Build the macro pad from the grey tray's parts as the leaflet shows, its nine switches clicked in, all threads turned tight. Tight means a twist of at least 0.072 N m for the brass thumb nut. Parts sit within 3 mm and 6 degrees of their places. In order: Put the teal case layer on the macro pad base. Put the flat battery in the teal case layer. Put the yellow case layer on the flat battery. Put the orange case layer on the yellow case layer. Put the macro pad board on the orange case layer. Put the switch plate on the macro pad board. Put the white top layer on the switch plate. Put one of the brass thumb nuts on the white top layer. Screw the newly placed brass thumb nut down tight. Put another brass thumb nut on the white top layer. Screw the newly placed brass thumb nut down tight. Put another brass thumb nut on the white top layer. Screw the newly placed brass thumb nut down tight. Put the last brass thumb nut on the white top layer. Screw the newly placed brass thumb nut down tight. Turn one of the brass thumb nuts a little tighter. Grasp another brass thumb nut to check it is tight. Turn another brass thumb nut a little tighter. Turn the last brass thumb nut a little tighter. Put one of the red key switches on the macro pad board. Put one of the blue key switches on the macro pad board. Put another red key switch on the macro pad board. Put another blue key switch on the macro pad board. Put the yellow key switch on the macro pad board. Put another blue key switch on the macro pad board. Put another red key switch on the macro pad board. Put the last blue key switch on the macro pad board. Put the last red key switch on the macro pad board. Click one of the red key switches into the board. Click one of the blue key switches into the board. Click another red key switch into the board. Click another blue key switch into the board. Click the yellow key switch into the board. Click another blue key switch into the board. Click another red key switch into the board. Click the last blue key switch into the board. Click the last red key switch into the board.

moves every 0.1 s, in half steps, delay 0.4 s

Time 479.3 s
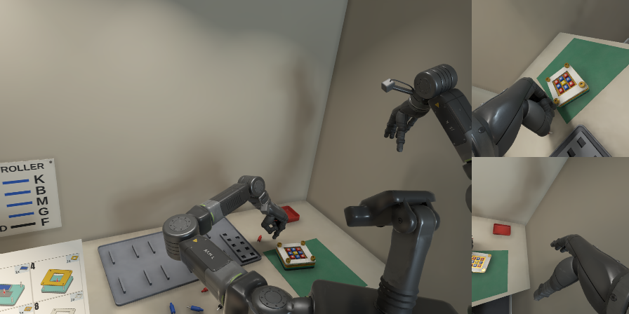C523 R620571488500600500515500599096t515488623i521606624m504606625r487607622l472604602e652576418 L548674503500600500403500477000t522456581i517452625m506456574r490459566l478462560e474638443

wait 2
L501484498
L502468494
L499444483
L497426468
L494410450
L495406436e479462479
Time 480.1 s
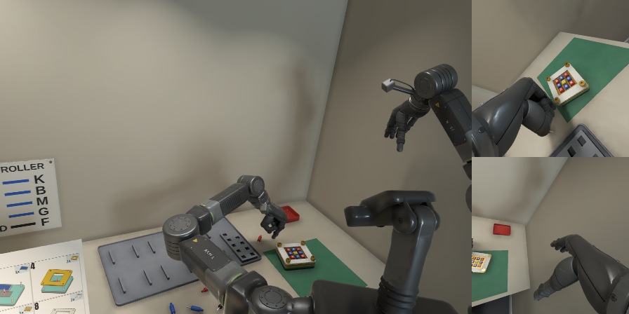C523 R620571488500600500515500599096t515488623i521606624m504606625r487607622l472604602e652576418 L547674504500600500403500477000t522456581i517452625m506456574r490459566l478462560e474638443

L492408431e477460474
L492416433
L493434448
L496456465
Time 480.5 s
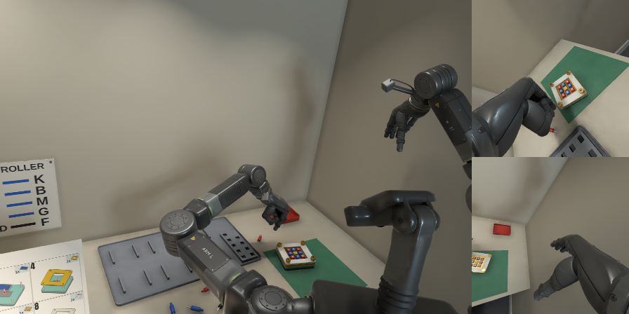C523 R620571488500600500515500599096t515488623i521606624m504606625r487607622l472604602e652576418 L547661498500600500403500477000t522456581i517452625m506456574r490459566l478462560e472633441

L501478484
L502490492
hold
hold
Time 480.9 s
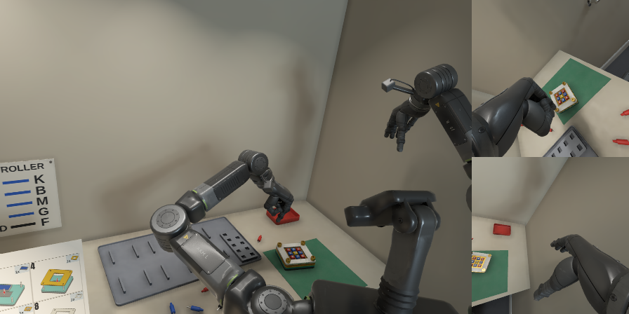C523 R620571488500600500515500599096t515488623i521606624m504606625r487607622l472604602e652576418 L545644486500600501403500477000t522456581i517452625m506456574r490459566l478462560e468627436

hold
Lt499500502i500497501m500500501
Lt499502517i499483504m499499511r500501505l500500501
Lt496519537i500467504m498490531r500499525l501502514
Lt495542540i502451499m498462546r498473550l499490538
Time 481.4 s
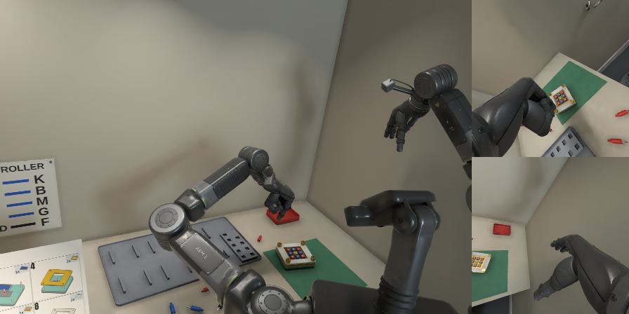C523 R620571488500600500515500599096t515488623i521606624m504606625r487607622l472604602e652576418 L545642484500600500403500477000t522456581i517452625m506456574r490459566l478462560e468626436

Lt495551524i504463497m498441537r498444549l495457546
Li504472495m500456518r498442528l494435527
Lt499518499m501475502r500459505l496447504
Lt500508499m500489500r500481498l500477495
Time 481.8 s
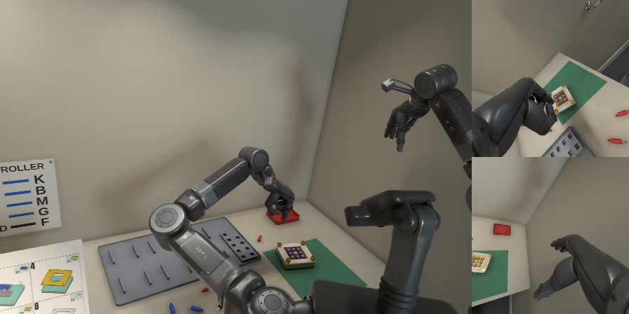C523 R620571488500600500515500599096t515488623i521606624m504606625r487607622l472604602e652576418 L545642484500600500403500477009t519464609i517430629m505452597r490461583l478464569e468626436

Lm500493500r500492498l500492496
Lm500496500l500496498
hold
hold
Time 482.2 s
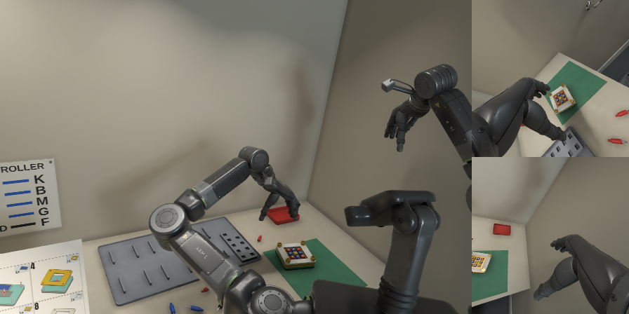C523 R620571488500600500515500599096t515488623i521606624m504606625r487607622l472604602e652576418 L545642484500600500403500477096t515510624i521395625m504399625r487398623l472401605e468626436

hold
hold
hold
hold
